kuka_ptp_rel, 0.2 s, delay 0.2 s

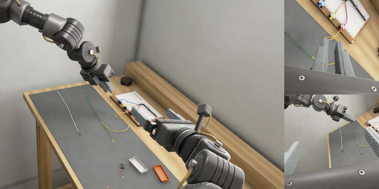R joints 66 47 -30 85 -63 39 -103, 603 -233 294, 17 98 -7, 95 -18 -27, 110. L joints 117 12 -126 79 -47 1 7, 734 135 136, 56 -8 -82, 35 -88 33, 13. Torso joints 653. Camera 100 -673 738, 61 60 -51, 75 -65 14

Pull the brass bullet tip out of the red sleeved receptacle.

R: PTP_REL {A1 0.25, A2 -0.05, A3 -0.01, A4 -0.04, A5 -0.09, A6 -0.05, A7 0.16}
L: PTP_REL {A1 -2.35, A2 -0.33, A3 0.58, A4 -0.84, A5 2.00, A6 -3.37, A7 -10.41}
L: GRIP(13.0)
SET_torso({t1 -1.8})
